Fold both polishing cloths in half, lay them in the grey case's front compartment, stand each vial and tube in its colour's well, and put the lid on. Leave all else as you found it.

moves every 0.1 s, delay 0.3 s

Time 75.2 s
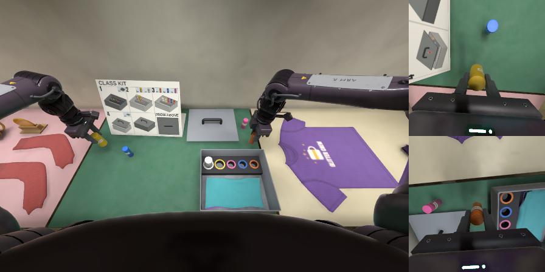C555 R559635341500600500500500400027e603537290 L374636340500600500500500400035e376546269 E500555

R511497457 L551489490e505487507
R509500466 L552492491e507488511
R506500477 L552495491
R503500488 L551498491e511493518
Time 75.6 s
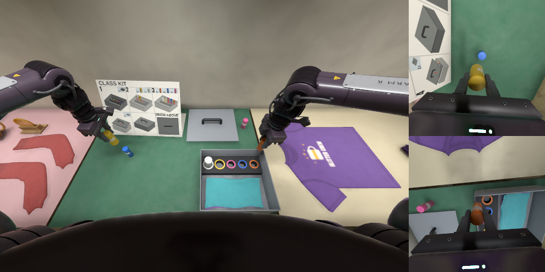C555 R563627322500600500500500400027e616534275 L397628336500600501500501400035e375541267 E500555

L551499491e514488520
L551499491e516489522
R500500499 L551498491e517494523
L551499490e520495525
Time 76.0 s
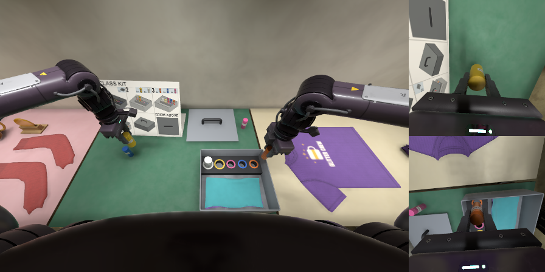C555 R564627316500600500500500400027e618535271 L420627332500600500500500400035e379538274 E500555

L551499490e526490527
L551499491e529488527
L551499491e532491527
L551499490e533495526
